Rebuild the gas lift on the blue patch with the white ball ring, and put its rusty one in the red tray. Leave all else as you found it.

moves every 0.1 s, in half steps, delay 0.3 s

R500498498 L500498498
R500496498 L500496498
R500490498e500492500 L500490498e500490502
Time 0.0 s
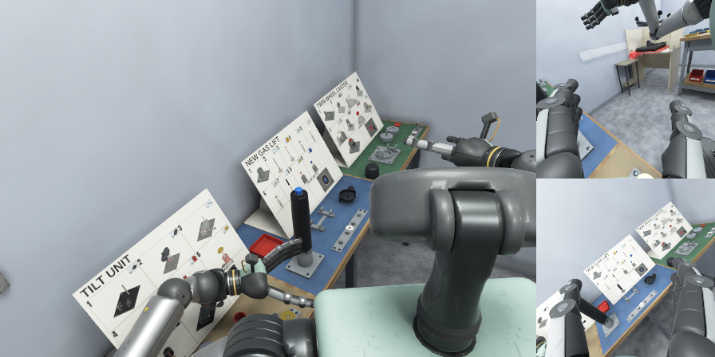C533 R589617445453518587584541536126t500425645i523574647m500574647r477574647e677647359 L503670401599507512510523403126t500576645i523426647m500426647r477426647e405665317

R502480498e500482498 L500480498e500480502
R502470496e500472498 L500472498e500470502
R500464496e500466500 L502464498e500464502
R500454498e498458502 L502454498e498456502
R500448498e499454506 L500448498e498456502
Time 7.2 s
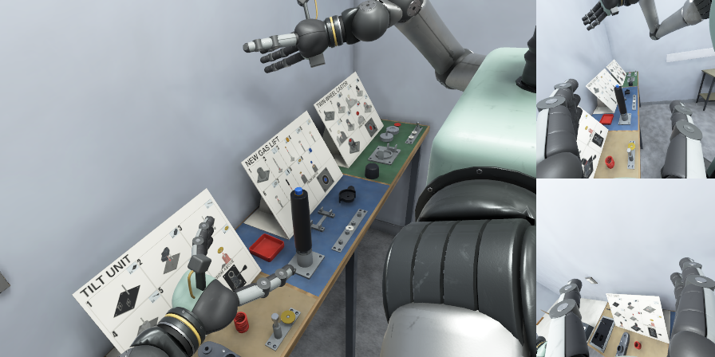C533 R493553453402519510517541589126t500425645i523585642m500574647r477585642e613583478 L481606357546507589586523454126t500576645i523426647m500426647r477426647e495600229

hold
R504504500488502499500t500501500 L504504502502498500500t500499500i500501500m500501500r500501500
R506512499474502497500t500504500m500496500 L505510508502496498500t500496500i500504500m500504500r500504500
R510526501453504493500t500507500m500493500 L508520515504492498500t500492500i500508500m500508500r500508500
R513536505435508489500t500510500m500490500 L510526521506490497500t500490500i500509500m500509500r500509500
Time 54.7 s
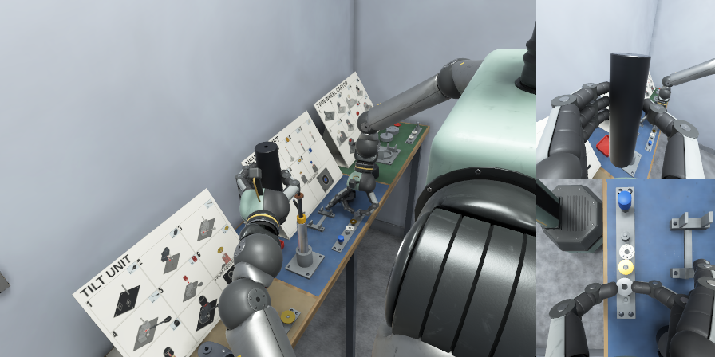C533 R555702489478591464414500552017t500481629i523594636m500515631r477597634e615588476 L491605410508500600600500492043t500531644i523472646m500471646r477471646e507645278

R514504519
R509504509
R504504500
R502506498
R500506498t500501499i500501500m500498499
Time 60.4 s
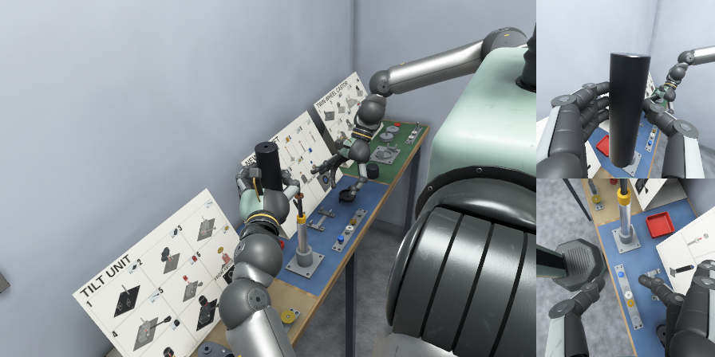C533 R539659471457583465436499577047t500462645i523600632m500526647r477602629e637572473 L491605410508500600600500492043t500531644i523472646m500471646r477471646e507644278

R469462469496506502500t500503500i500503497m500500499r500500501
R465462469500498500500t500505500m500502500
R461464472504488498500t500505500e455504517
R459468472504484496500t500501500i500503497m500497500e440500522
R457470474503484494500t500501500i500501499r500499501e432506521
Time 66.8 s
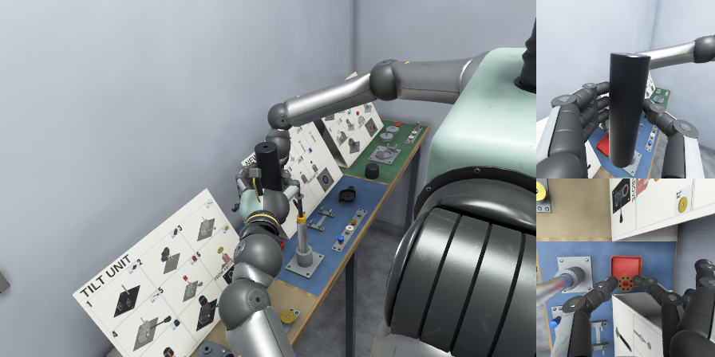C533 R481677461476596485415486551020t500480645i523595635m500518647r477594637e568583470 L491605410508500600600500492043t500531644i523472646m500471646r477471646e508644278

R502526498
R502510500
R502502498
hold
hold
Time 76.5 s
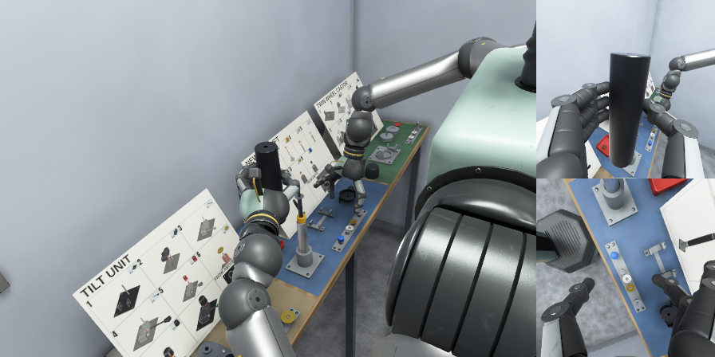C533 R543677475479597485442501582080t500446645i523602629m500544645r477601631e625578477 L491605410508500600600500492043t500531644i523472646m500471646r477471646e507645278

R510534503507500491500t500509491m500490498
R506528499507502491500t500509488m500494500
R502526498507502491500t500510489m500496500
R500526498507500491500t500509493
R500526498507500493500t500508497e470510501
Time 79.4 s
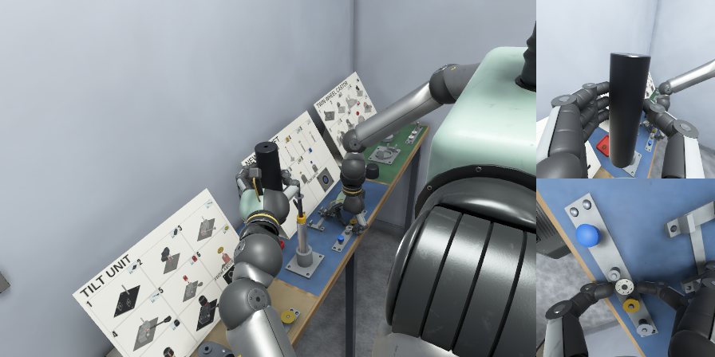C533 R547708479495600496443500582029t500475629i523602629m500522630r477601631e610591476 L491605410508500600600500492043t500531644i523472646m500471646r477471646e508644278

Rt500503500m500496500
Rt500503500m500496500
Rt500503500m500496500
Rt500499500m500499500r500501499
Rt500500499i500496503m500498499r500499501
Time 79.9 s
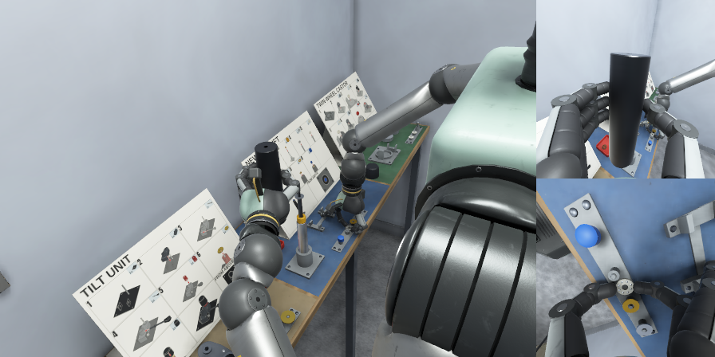C533 R547708479495600496443500582019t500480629i523602629m500517630r477601631e610591476 L491605410508500600600500492043t500531644i523472646m500471646r477471646e508644278

Rt500501499i500495504m500497499r500498502
Rt500502499i500495504r500498502
R502494496r500498502
R502488498i500496503
R500482498i500496503r500498501
R500478498m500498499
R502464498
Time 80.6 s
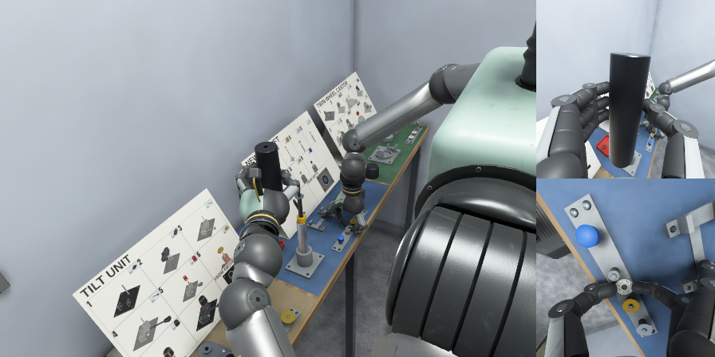C533 R547708479495600496443500582017t500480629i523597633m500515630r477599633e610591476 L491605410508500600600500492043t500531644i523472646m500471646r477471646e508644278

R502448498i500499501
R498426496500498500500
R495410492500496500500
R482402482500488500500e503458510
R473404471500480500500
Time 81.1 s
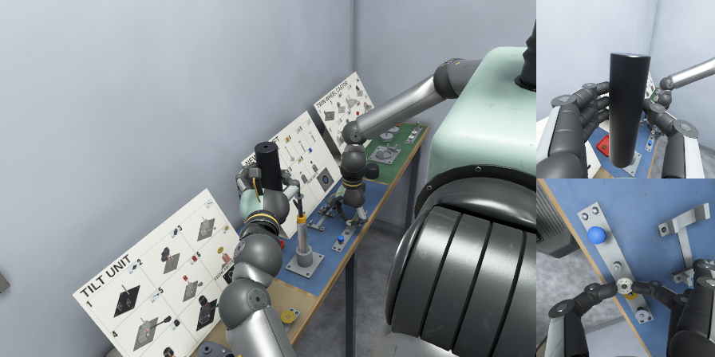C533 R547700479494600496443500582017t500480629i523594636m500515630r477593637e613587476 L491605410508500600600500492043t500531644i523472646m500471646r477471646e508644278

R469408467500476498500
R468408465500474498500
R466406463500474500500e469456509
R466408463500476500500e457442508
R462410464500476498500e450434505 Le500496500
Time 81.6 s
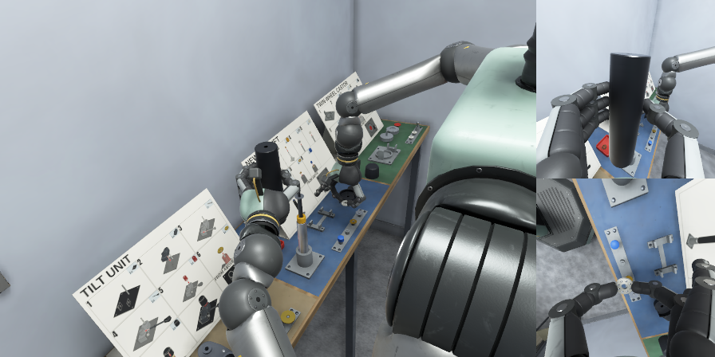C533 R542675474495600495432500574017t500480629i523593637m500515630r477592638e614578478 L491605410508500600600500492043t500531644i523472646m500471646r477471646e507644278

R454418460500476498500e440428504
R443426457e434428499
R433432457500496500500e425426490
R429446457e420426482
R431454459e421428476
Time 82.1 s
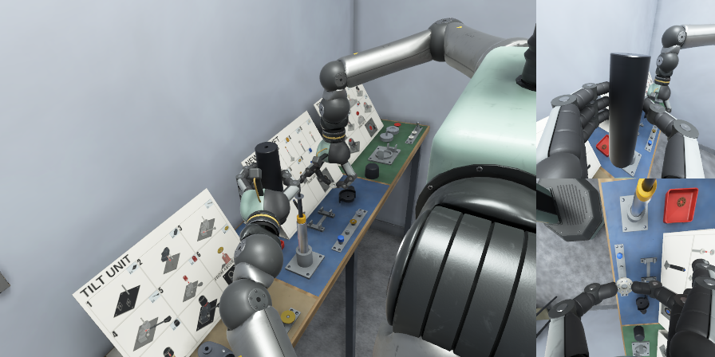C533 R531652465496600494417500556017t500480629i523593637m500515630r477592638e603563480 L492606410508500600600500492043t500531644i523472646m500471646r477471646e508644278

R446470459e433454477
R460484462
R475496468
R484498478
R493500487
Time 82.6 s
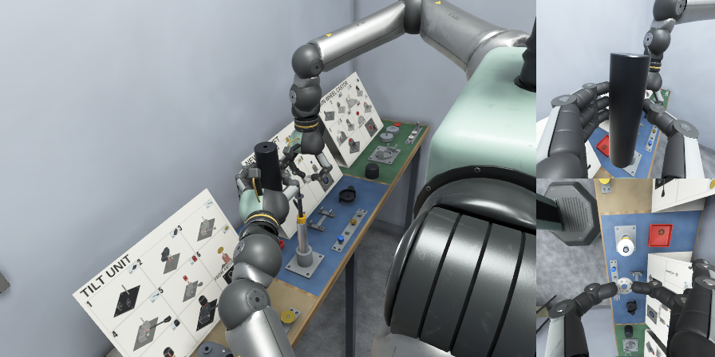C533 R513638454496600494416500554017t500480629i523593637m500515630r477592638e584544476 L491605410508500600600500492043t500531644i523472646m500471646r477471646e508644278

hold
hold
hold
hold
hold
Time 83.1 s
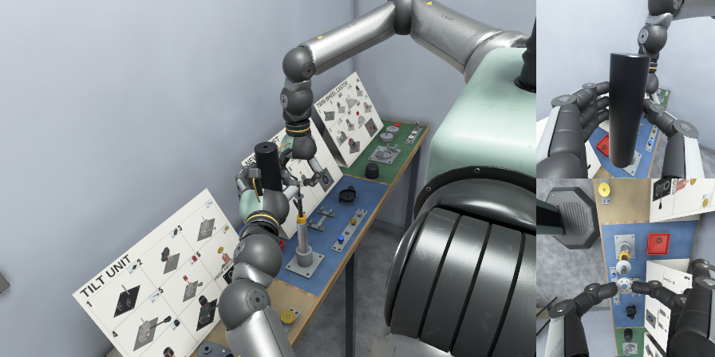C533 R509638450496600494416500555017t500480629i523593637m500515630r477592638e578544474 L491605410508500600600500492043t500531644i523472646m500471646r477471646e507644278

hold
R504498500
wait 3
R499498492
R495500488
R492502485
R492502483
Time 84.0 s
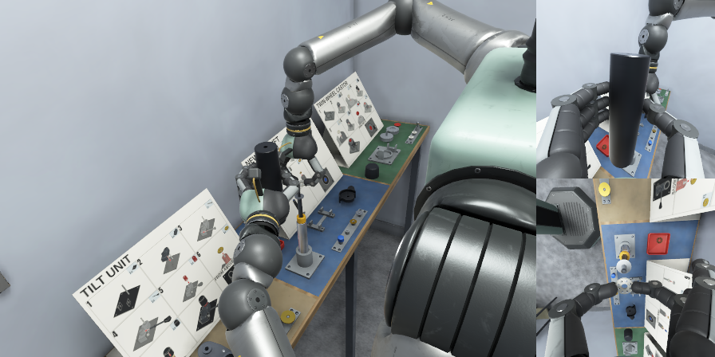C533 R509638450496600494416500554017t500480629i523593637m500515630r477592638e579544475 L491605410508500600600500492043t500531644i523472646m500471646r477471646e507644278

R495502486
R499504492
R502504496
R502504498
R502504498
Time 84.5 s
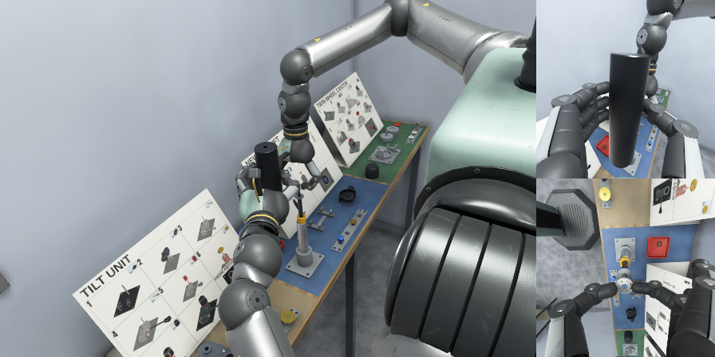C533 R507639447496600494416500555017t500480629i523593637m500515630r477592638e576545474 L491605410508500600600500492043t500531644i523472646m500471646r477471646e507644278

R502506498
R502506498
R502506498
R502510500
R504514500
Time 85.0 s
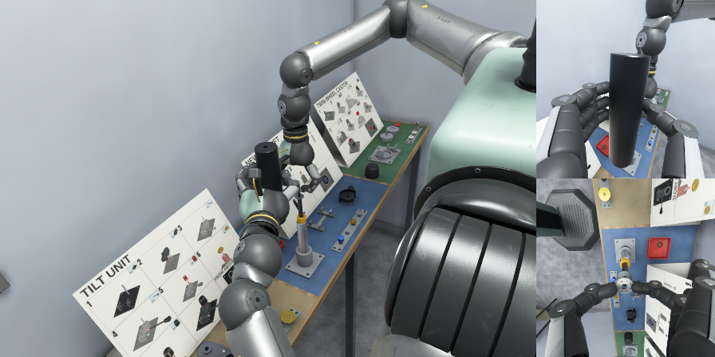C533 R507641446496600494416500554017t500480629i523593637m500515630r477592638e575546474 L491605410508500600600500492043t500531644i523472646m500471646r477471646e507644278

R502514498
R502512498
R502506498
hold
R502498498
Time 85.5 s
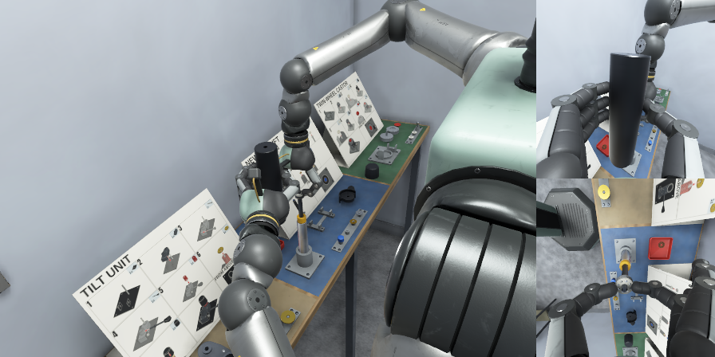C533 R507644447496600494416500554017t500480629i523593637m500515630r477592638e575548474 L491605410508500600600500492043t500531644i523472646m500471646r477471646e507644278

Rt500502500m500497498
hold
hold
Rt500501500m500499500r500503498
Rt500500499m500500501r500501500
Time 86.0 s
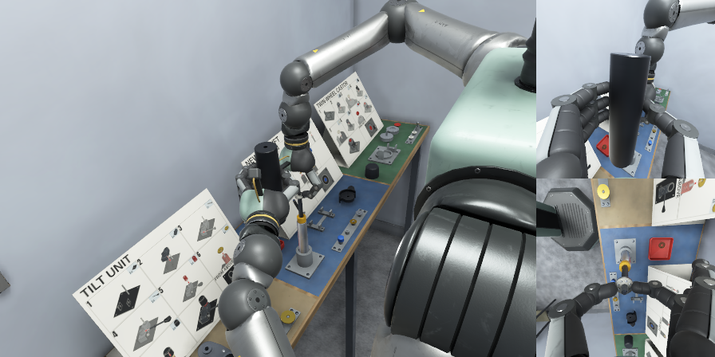C533 R507645446496600494416500554017t500480629i523593637m500515630r477592638e575548474 L491605410508500600600500492043t500531644i523472646m500471646r477471646e507644278

Rt500499499m500501500
Rm500501500
Rt500498500m500502500
Rt500496500i500504497m500505500r500504497
Rt500496500i500506495m500506500r500507495
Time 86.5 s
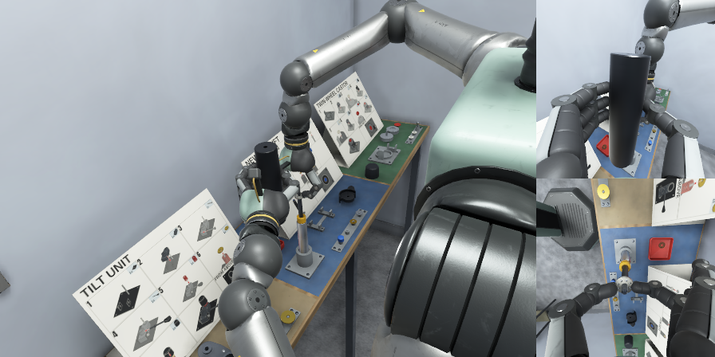C533 R507645446496600494416500554018t500480629i523593637m500515630r477593637e575548474 L491605410508500600600500492043t500531644i523472646m500471646r477471646e507644278

Ri500507494m500505500r500507494
Ri500506495r500505495
Rr500504496
R502494498m500501500r500504496
R502484498i500501499e498486496
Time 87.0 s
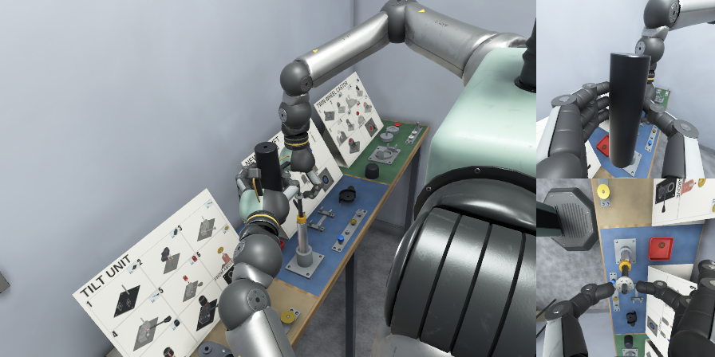C533 R507645446496600494416500554027t500476628i523599632m500521630r477598633e575548474 L491605410508500600600500492043t500531644i523472646m500471646r477471646e508644278

R502472500
R502464500
R513468511
R529476531496504502500r500504497
R549494551493510507500t500501500
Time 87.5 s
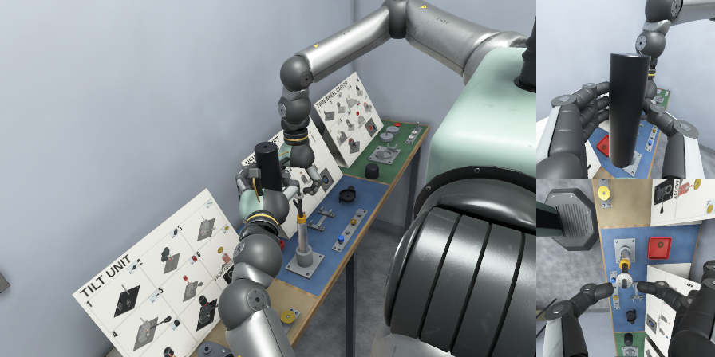C533 R507641447496600494416500555029t500475629i523602629m500522631r477597634e575546474 L491605410508500600600500492043t500531644i523472646m500471646r477471646e508644278

R567516564487518511500
R577530569483522514500r500504496e631540525
R577534569482524516500e632544513
R575538565482524516500r500504497e625544501
R573546561482524518500r500503498
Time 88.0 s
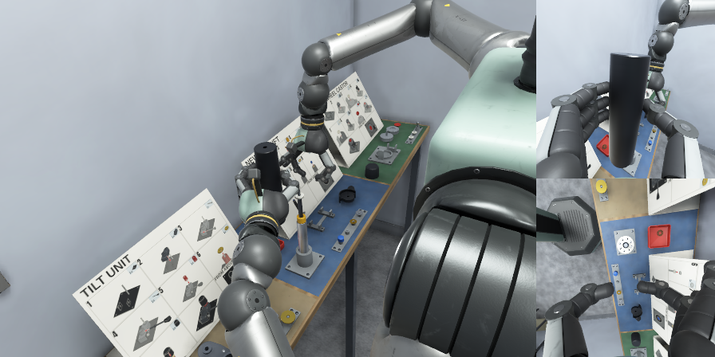C533 R518640458489599488422499562029t500476629i523602629m500523631r477600632e592548478 L491605410508500600600500492043t500531644i523472646m500471646r477471646e508644278

R568554557483516514500r500503497
R562562554491500507500
R553570549496486504500r500502498
R549578545498480504500
R546582542498478502500
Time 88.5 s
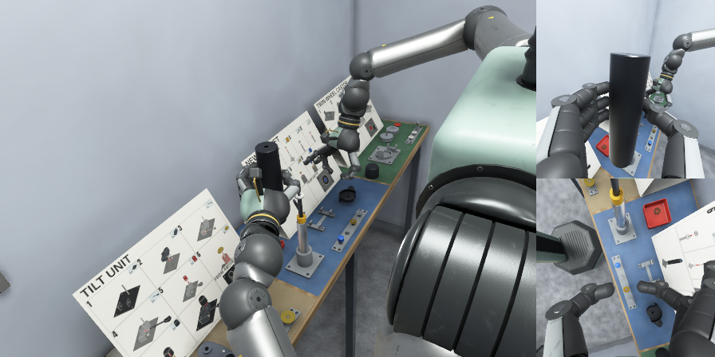C533 R538653475472593475434500575029t500476629i523602629m500523631r477601631e625560477 L492605410508500600600500492043t500531644i523472646m500471646r477471646e508644278

R544582540498478502500
R544584538498478502500
R544586536498480502500
R535586531500482502500
R524586522500488502500
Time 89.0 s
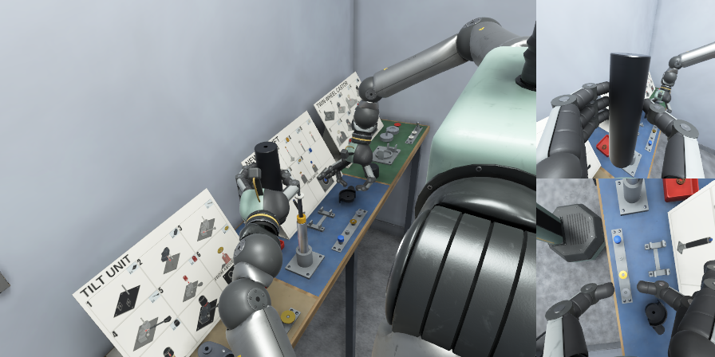C533 R551675487475591467421500561029t500476629i523602629m500523631r477601631e624566478 L491605410508500600600500492043t500531644i523472646m500471646r477471646e508644278

R513576511500494500500
R506560501
R502540496
R502526496502500502500
R502514498
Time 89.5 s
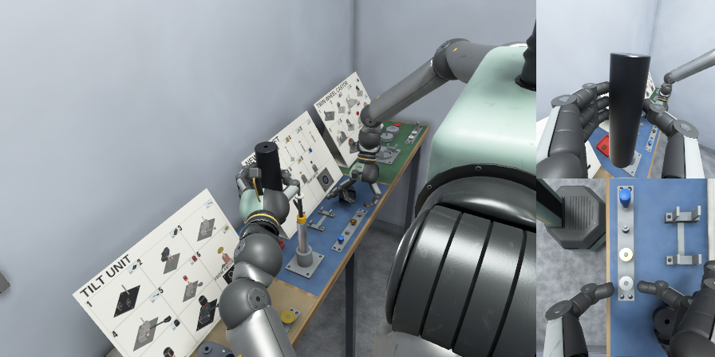C533 R558698494479590463414501551029t500476629i523602629m500523631r477601631e612577479 L491605410508500600600500492043t500531644i523472646m500471646r477471646e508644278

R500506498
hold
hold
hold
hold
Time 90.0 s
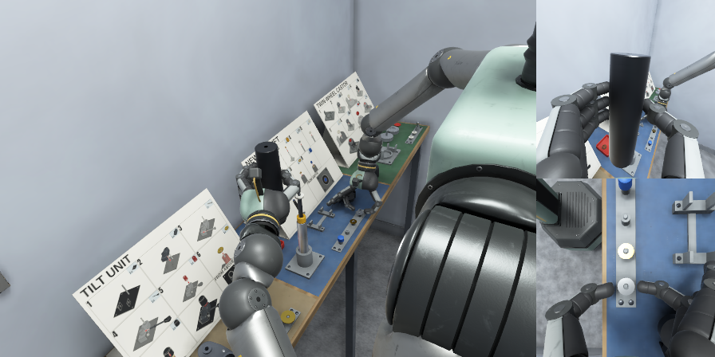C533 R558704494478591464414500551029t500476629i523602629m500523631r477601631e609581478 L491605410508500600600500492043t500531644i523472646m500471646r477471646e508644278

hold
hold
R500496496
hold
R500496498
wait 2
R500500500
R500504500
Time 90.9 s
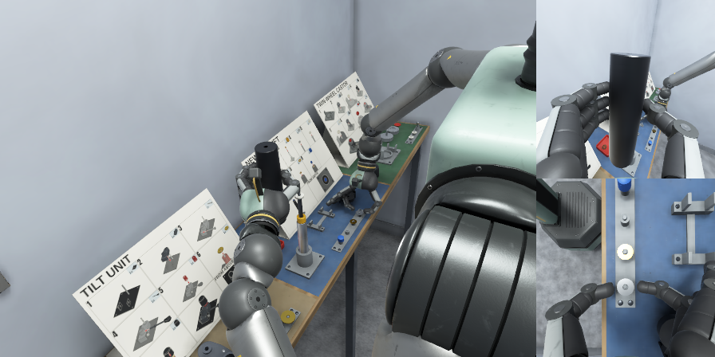C533 R558704494478591464414500551029t500476629i523602629m500523631r477601631e609581478 L491605410508500600600500492043t500531644i523472646m500471646r477471646e508644278

hold
R502500498
Rt500501500m500498500r500501499
Rt500505500m500495500
Rt500508500m500492500
Rt500509500m500495500r500502498
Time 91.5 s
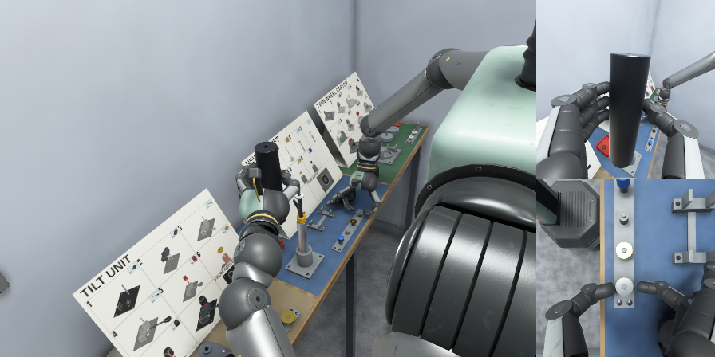C533 R558705494478591464414500551029t500476629i523602629m500522631r477601631e608582478 L491605410508500600600500492043t500531644i523472646m500471646r477471646e508644278

Rt500503500m500495500
Rt500497499m500498499
R498498498t500498499i500497503m500496498r500500499
Rt500499499i500496504r500498501
Rt500502499i500494505m500496498r500498502
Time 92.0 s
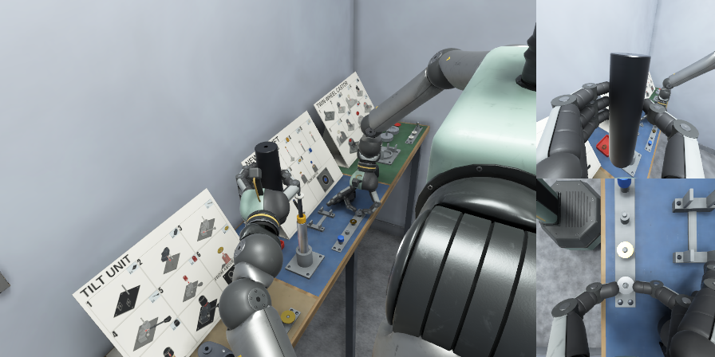C533 R558704494478591464414500551017t500482629i523602629m500517631r477600632e608582478 L492605410508500600600500492043t500531644i523472646m500471646r477471646e508644278

Ri500494505m500497499r500499501
R502496498t500503499i500494505
R502488498i500494504
R500476498i500497502
R500460496m500496499r500499500
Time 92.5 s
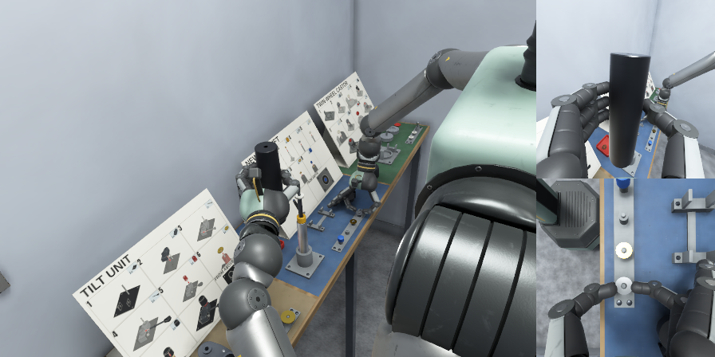C533 R558705494478591464414500551017t500480629i523596635m500515630r477595635e608582478 L491605410508500600600500492043t500531644i523472646m500471646r477471646e508644278

R497446494i500498501
R486430479498506502500
R472422463494514505500i500497501m500496498r500495503
R465420449492520505500
R458422442491522507500
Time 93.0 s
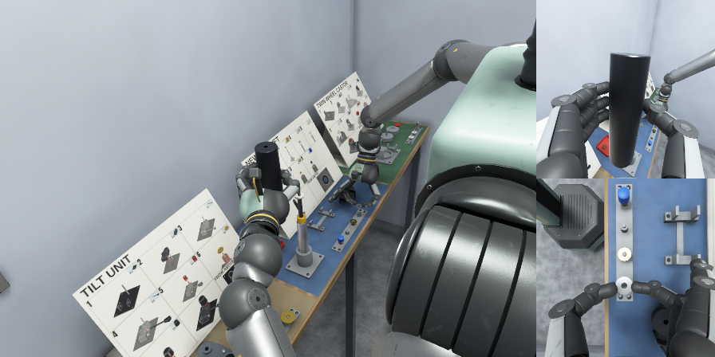C533 R557695494478591464415500552017t500480629i523591638m500515631r477594636e612577479 L491605410508500600600500492043t500531644i523472646m500471646r477471646e508644278

R454422438491522507500
R454422438491522507500
R456422440493524507500
R456424438493524509500
R454424438491522509500
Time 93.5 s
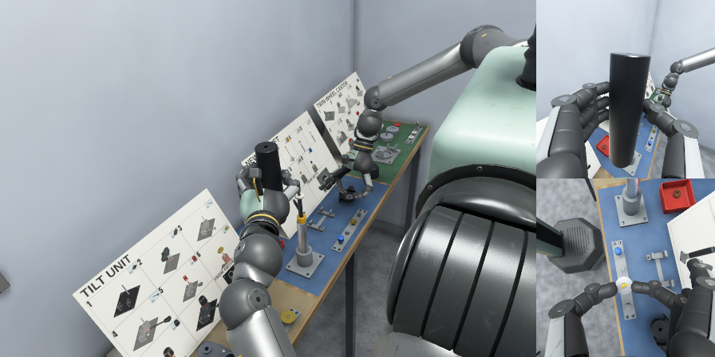C533 R546674480466587463426499567017t500480629i523588639m500515631r477589639e627571477 L491605410508500600600500492043t500531644i523472646m500471646r477471646e508644278

R452424441491520507500
R446424445
R440424448498500500500
R435428454502486496500e434476521
R431430457505476493500
